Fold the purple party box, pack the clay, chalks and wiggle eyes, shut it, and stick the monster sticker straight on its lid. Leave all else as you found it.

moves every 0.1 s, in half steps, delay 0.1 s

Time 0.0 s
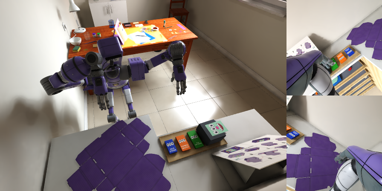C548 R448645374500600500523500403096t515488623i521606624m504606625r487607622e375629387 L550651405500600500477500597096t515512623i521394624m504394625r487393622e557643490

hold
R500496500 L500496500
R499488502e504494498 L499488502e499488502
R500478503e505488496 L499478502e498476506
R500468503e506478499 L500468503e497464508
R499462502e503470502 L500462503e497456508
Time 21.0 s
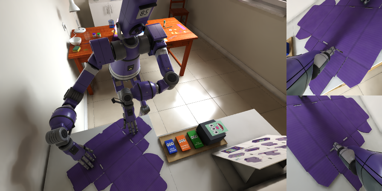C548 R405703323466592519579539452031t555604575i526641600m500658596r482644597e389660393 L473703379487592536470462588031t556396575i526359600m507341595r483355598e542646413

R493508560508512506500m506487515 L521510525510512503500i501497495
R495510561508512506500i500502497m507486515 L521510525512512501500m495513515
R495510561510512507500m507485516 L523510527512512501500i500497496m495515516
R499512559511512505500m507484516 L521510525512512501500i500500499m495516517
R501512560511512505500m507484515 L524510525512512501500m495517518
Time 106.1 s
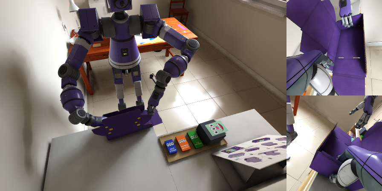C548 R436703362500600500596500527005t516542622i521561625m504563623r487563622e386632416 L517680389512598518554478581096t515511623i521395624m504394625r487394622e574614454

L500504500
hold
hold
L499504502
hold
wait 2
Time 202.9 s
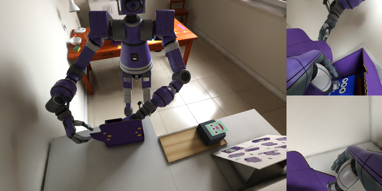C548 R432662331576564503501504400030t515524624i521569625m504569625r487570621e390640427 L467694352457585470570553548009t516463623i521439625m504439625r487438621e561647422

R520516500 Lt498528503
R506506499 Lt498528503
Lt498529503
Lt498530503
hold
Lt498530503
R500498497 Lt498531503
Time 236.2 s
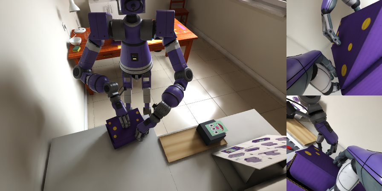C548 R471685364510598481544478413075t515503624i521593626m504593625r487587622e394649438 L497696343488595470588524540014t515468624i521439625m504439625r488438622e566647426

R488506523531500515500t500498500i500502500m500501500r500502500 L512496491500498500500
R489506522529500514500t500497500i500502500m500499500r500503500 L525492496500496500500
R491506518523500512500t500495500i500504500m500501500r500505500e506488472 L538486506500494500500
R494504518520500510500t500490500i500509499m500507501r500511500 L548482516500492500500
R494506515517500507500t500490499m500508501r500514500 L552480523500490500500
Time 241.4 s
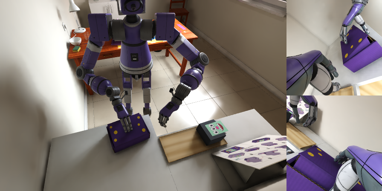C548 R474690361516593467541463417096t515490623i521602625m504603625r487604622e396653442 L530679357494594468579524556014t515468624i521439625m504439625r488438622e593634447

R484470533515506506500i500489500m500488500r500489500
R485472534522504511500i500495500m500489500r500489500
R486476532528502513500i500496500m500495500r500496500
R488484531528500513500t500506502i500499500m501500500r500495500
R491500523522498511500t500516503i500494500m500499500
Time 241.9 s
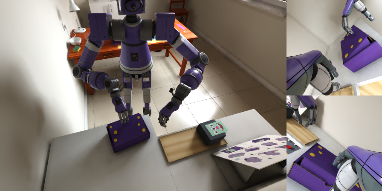C548 R469682371507599484539483410082t515489623i521585625m504586625r487588622e392649440 L530679357494594468579524556014t515468624i521439625m504439625r488438622e593634447

R495516514514498505500t500507501i500499500m500498500
R497526508508500503500t500507499
R496530505t500506499
R499530502t500509499
R499526502t500505501i500496500m500497500
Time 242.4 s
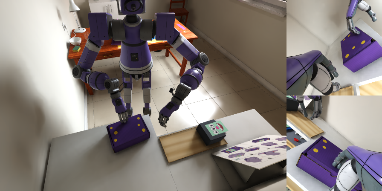C548 R468686374503600493540493409068t515502625i521584625m504586625r487585622e392649439 L530679357494594468579524556014t515468624i521439625m504439625r488438622e593634447

R500524500t501516500i500490500m500494500
R500520500t501523498i500486499m500492499
Rt501518498i500490499m500495499
Rt499491499i500505500m500504500
Rt499484501i500507500
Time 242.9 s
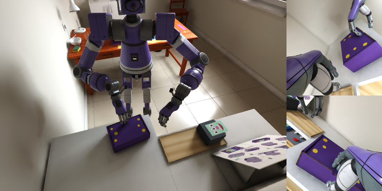C548 R468690373504600491540491409038t516526623i521579625m504578624r487585622e393650440 L530679357494594468579524556014t515468624i521439625m504439625r488438622e593634447

R498514506
Ri501506501m500503501
Ri501506501m500502501
R500506500
R500498500m500502501
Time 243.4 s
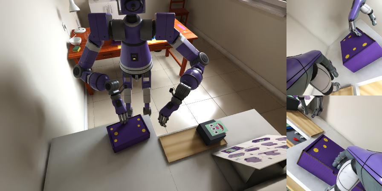C548 R468690374504600491540491409059t515510625i521583625m504584625r487585622e392650441 L530679358494594468579524556014t515468624i521439625m504439625r488438622e593634447

R501488498
R501478498i500500499m500501501e497490488
R500474500i500497500m500499500e495490486
R499476502i500497500e497492490
R500484500i500497500e499496494
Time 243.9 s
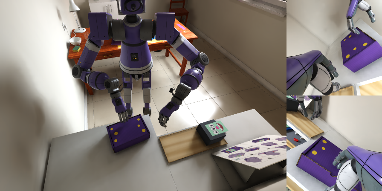C548 R468686374503600493540493409062t515509625i521586625m504585626r487585622e392648439 L530679357494594468579524556014t515468624i521439625m504439625r488438622e593634447

Re500498497
hold
hold
R500474500t500501500i500498500m500498500r500499500 L517480507
R498450496500498500500t500507500i500492500m500493500r500493500 L535462513502502501500
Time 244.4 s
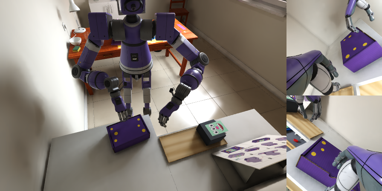C548 R468684374502600493540493409060t515509625i521584625m504585626r487585622e392648438 L530679357494594468579524556014t515468624i521439625m504439625r488438622e593634447

R491446486500488500500t500511500i500488500m500488500r500488500 L542458514500506507500
R479454475500476500500t500511500i500488500m500488500r500488500 L543460509499510514500
R465456457500460500500t500511500i500488500m500487500r500488500 L546460502497514520500e518476523
R457460444501448498500t500510500i500495500m500494500r500494500 L548462496497518528500e500508520
R451462434501442498500t500505500i500495500m500494500r500494500 L549460491496520532500
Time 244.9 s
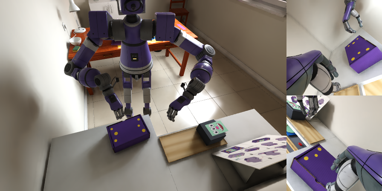C548 R462670367504600494561493421031t515523625i521568625m504568626r487570622e386639432 L542667360480592468580534549014t515468624i521439625m504439625r488438622e601623452

R450462433501442498500t500504500r500496500 L549460491496520532500
R450460433500444497500t500502499m500498499 L548462493496522532500
R451462434498442499500t500509498i499495499m500496499 L548462493495522531500
R453462436498442499500t500502500i500499500m500499500 L546462492495522531500
R453462436498442499500t500505499i500497499m500498500 L546462492496522532500
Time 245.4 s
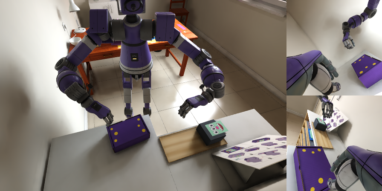C548 R448659349507600497593492464017t515531624i521563625m504563625r487565622e383625420 L555655358448580470574560531014t515468624i521439625m504439625r488438622e597630450

R457466441500446500500t500497501i500502501m500502501 L543466492499520529500
R460468443500448500500m500501500 L540470492498518526500
R472476460499462502500 L526478495499514519500
R487490483
R496500499500498503500 L499500502502502501500
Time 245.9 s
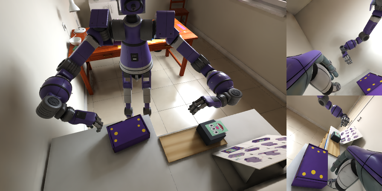C548 R439651335510600500599490507020t515530624i521564626m504564625r487565622e399613402 L564646356427564477561577518014t515468624i521439625m504439625r488438622e591631437

hold
hold
hold
hold
R498502499 L499500502
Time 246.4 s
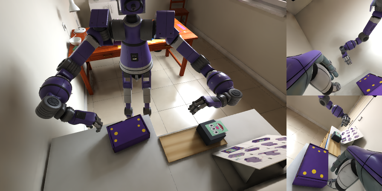C548 R439651336509600500599491507020t515530624i521564626m504564625r487565622e399613401 L564647357426564478562577518014t515468624i521439625m504439625r488438622e591631436

hold
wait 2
R500502500 B500501500
B500504500
B499508501
B499513501
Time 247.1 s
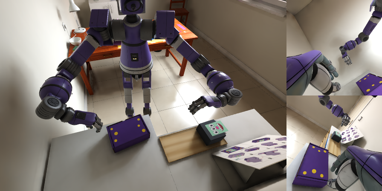C548 R439651335509600500599491507020t515530624i521564626m504564625r487565622e400613401 L564646357427564478562577518014t515468624i521439625m504439625r488438622e592631436

B500517501
B500521501
B499524502
B499528502
L502500501 B499530502
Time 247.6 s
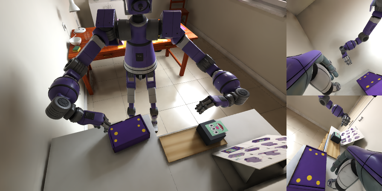C548 R450651335509600501599491507020t515530624i521564626m504564625r487565622e410613401 L574647357427564478562576519014t515468624i521439625m504439625r488438622e602631437

B499533502
B499534502
B499535502
B498537502
B498538502
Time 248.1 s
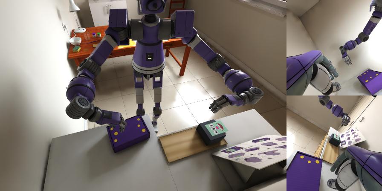C548 R469651336509600501599491508020t515530624i521564626m504564625r487565622e429613401 L593647359427564477561577519014t515468624i521439625m504439625r488438622e620631439

B499538502
B499537503
B499536503
B499534502
B499532501
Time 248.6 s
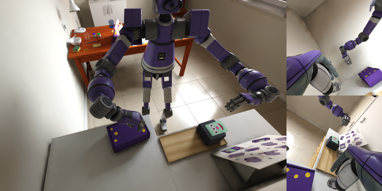C548 R491651337509600501599491509020t515530624i521564626m504564625r487565622e450613402 L615647361427564477561577520014t515468624i521439625m504439625r488438622e641631441

B499530502
B499528502
B499524502
B499521501
L497500500 B499518501
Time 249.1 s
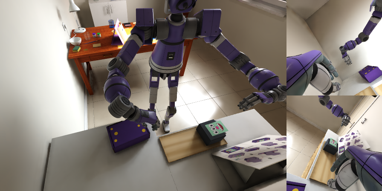C548 R508651338508600501599492510020t515530624i521564626m504564625r487565622e467613402 L632647362427564476561577520014t515468624i521439625m504439625r488438622e657631443

B499514501
B500509501
B500505500
hold
hold
